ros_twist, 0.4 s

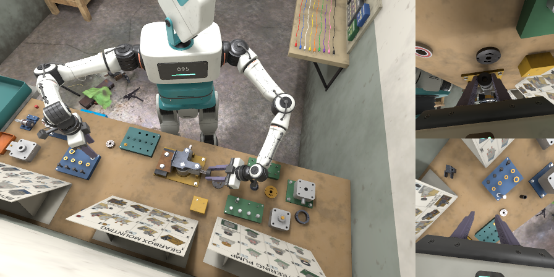R 399 -401 213, 0 0 -100, -95 -32 0, 60. L 489 93 46, -27 -72 -64, 94 -35 0, 41. Base. Camera 853 30 1090, -47 6 -88, 8 100 2

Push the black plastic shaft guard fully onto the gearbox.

right_twist: {linear: {x: 0.000, y: 0.000, z: 0.000}, angular: {x: 0.00, y: 0.00, z: 0.00}}
right_gripper: {position: 0.060}
left_twist: {linear: {x: -0.015, y: -0.043, z: 0.000}, angular: {x: 0.00, y: 0.00, z: 0.00}}
left_gripper: {position: 0.031}
cmd_vel: {linear: {x: 0.000, y: 0.000}, angular: {z: 0.000}}
